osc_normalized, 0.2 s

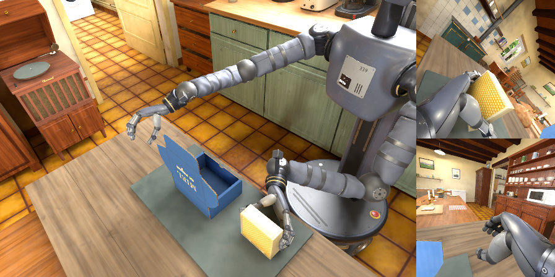R 867 -162 158, 57 40 -71, 81 -39 43, 42, tips 15 18 124, 21 75 125, 4 76 125, -12 76 122, -27 78 109. L 670 253 73, 97 23 -7, 23 -97 0, 96, tips 5 21 118, 23 -123 113, 4 -124 114, -14 -122 111, -32 -116 93. Base. Camera 902 574 766, -26 -69 -68, -90 42 -9

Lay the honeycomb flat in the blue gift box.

[0.000, 0.000, 0.000, 0.000, 0.000, 0.000, 0.12, 0.000, 0.000, 0.000, 0.000, 0.000, 0.000, 0.000, 0.000, 0.000, 0.000, 0.000, 0.000, 0.000, 0.000, 0.000, 0.000, 0.000, 0.000, 0.000, 0.000, 0.000, -1.00, -0.001, -0.146, 0.028, 0.010, 0.010, 0.011, -0.010, 0.031, 0.017, -0.016, 0.030, 0.017, 0.011, 0.035, 0.022, 0.000, 0.000, 0.000]
